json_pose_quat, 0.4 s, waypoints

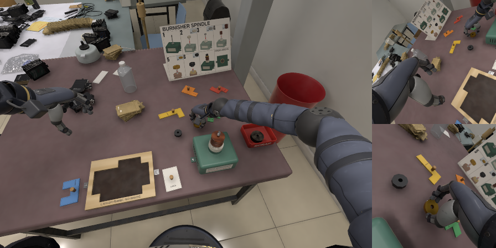R 637 -42 34, 0 0 -100, 78 63 0, 33, tips 15 23 124, 23 72 126, 6 72 125, -9 40 59, -21 40 54. L 421 319 322, 0 -1 -100, -95 30 0, 64, tips 15 -7 125, 24 -86 126, 6 -86 125, -10 -40 66, -22 -39 60. Base. Head 2 53. Camera 125 2 713, 60 2 -80, 3 -100 0
{"right": {"position": [0.637, -0.042, 0.034], "rotation": [0.000, 0.430, 0.903, 0.000], "gripper": 0.033, "thumb": [0.015, 0.023, 0.124], "index": [0.023, 0.072, 0.126], "middle": [0.006, 0.072, 0.125], "ring": [-0.009, 0.040, 0.059], "little": [-0.021, 0.040, 0.054]}, "left": {"position": [0.421, 0.319, 0.322], "rotation": [0.003, 0.592, -0.806, 0.002], "gripper": 0.064, "thumb": [0.015, -0.007, 0.125], "index": [0.024, -0.086, 0.126], "middle": [0.006, -0.086, 0.125], "ring": [-0.010, -0.040, 0.066], "little": [-0.022, -0.039, 0.060]}, "base": [0.000, 0.000, 0.000], "head": [0.027, 0.931]}

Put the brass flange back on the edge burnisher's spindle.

{"right": {"position": [0.636, -0.042, 0.130], "gripper": 0.019, "thumb": [0.016, 0.038, 0.121], "index": [0.023, 0.064, 0.124], "middle": [0.006, 0.065, 0.123], "ring": [-0.010, 0.042, 0.057], "little": [-0.021, 0.041, 0.052]}, "left": {"position": [0.420, 0.319, 0.322], "rotation": [0.002, 0.592, -0.806, 0.002], "index": [0.024, -0.087, 0.125], "middle": [0.006, -0.087, 0.125], "little": [-0.021, -0.039, 0.059]}, "head": [0.026, 0.929]}
